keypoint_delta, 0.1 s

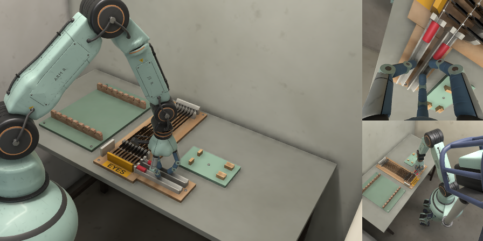R -20 954 1058, 1 100 0, 54 0 84, 31, tips 0 -23 146, 20 12 147, -20 12 146. Base. Camera 989, 3 58 82, 100 -5 0

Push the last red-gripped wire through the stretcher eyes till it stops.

R490500507496500498501500505i500500500m500500500
